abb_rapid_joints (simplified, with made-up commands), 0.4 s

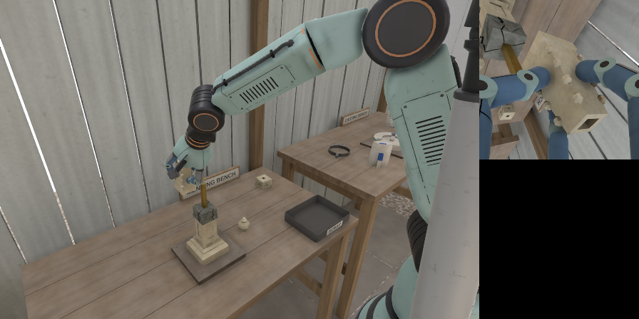R joints -31 12 104 -35 35 55, 519 224 331, 53 -1 -85, 85 0 53, 28, tips 0 -17 145, 22 12 146, -21 11 146. Torso joints 287. Base. Camera -88 518 720, 70 -55 -46, -62 -79 0
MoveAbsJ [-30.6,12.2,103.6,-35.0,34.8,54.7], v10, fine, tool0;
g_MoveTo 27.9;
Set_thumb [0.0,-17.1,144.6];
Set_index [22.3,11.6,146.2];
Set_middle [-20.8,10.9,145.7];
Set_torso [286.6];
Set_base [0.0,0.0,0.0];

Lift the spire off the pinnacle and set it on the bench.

MoveAbsJ [-33.5,23.3,102.0,-41.5,30.5,65.6], v300, fine, tool0;
g_MoveTo 12.9;
Set_thumb [0.0,-4.1,138.4];
Set_index [-7.8,0.7,129.1];
Set_middle [7.2,1.9,129.7];
Set_base [-0.1,0.2,0.0];
